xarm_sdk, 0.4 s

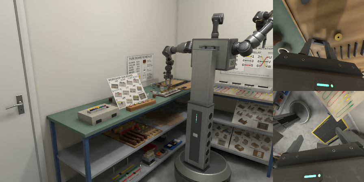R 418 -259 531, 0 0 -100, 90 -44 0, 110. L 323 721 35, 0 -1 -100, 91 -42 0, 45. Base. Camera -1795 -912 635, 67 70 -25, 72 -69 -1
right.set_servo_cartesian([417.7, -258.8, 531.3, -179.8, 0.1, 64.1])
right.set_gripper_position(850)
left.set_servo_cartesian([323.3, 720.7, 34.7, -180.0, 0.4, 65.0])
left.set_gripper_position(352)
base.move(0.0, 0.0, 0.0)

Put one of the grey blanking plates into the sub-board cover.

right.set_servo_cartesian([417.6, -258.9, 531.3, -179.8, 0.1, 64.1])
left.set_servo_cartesian([323.8, 720.7, 29.7, -180.0, 0.3, 65.0])
base.move(0.1, 0.0, 0.0)
